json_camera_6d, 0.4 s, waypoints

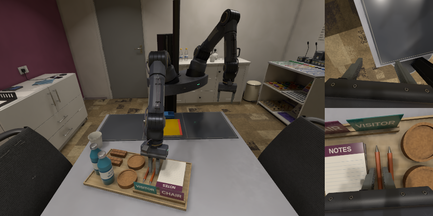R -37 273 670, -4 97 23, -96 -10 24, 19. L 429 -52 1045, 3 89 46, -93 -14 33, 76. Base. Camera 581, -3 -89 -46
{"right": {"position": [-0.037, 0.273, 0.670], "rotation": [-0.259, 0.212, -0.942, -0.965, -0.099, 0.243], "gripper": 0.019}, "left": {"position": [0.429, -0.052, 1.045], "rotation": [-0.356, 0.439, -0.825, -0.934, -0.135, 0.331], "gripper": 0.076}, "base": [0.000, 0.000, 0.000]}

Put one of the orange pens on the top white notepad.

{"right": {"position": [-0.037, 0.279, 0.674], "rotation": [-0.251, 0.211, -0.945, -0.967, -0.095, 0.236], "gripper": 0.019}, "left": {"position": [0.429, -0.051, 1.045], "rotation": [-0.357, 0.437, -0.826, -0.934, -0.143, 0.328], "gripper": 0.076}, "base": [0.000, 0.000, 0.000]}
